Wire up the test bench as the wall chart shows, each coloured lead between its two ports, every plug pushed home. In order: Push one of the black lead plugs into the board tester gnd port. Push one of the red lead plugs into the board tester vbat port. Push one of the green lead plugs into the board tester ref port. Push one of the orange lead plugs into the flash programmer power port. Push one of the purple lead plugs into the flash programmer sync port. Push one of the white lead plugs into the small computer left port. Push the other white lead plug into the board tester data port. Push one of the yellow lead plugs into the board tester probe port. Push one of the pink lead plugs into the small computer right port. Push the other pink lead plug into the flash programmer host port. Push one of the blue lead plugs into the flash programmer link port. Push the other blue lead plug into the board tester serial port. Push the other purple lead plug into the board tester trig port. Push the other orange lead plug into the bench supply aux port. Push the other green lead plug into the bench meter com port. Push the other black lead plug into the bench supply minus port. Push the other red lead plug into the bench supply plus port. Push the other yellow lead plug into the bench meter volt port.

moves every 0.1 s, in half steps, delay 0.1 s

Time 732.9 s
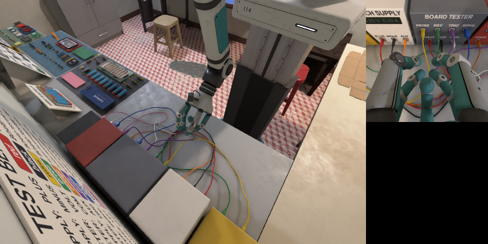C554 R499632338453567443489560579025t500471647i527491646m507510647r512483593l489497647e510491361

hold
R501500503
hold
hold
hold
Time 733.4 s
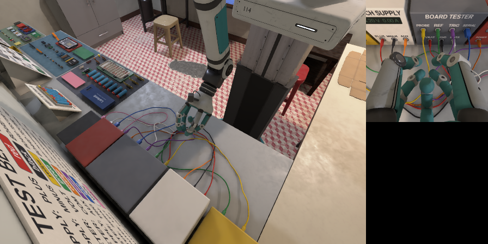C554 R499632338453567443489560579025t500471647i527491646m507510647r512483593l489497647e510491361

hold
hold
hold
hold
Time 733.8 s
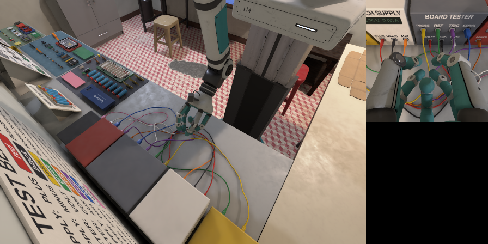C554 R499632338453567443489560579025t500471647i527491646m507510647r512483593l489497647e510491361

hold
hold
hold
hold
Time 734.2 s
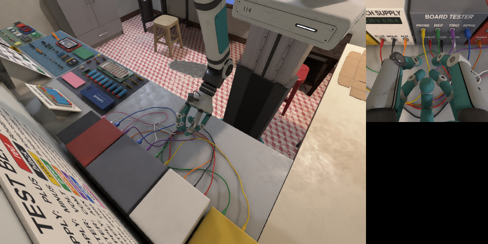C554 R499632338453567443489560579025t500471647i527491646m507510647r512483593l489497647e510491361

done
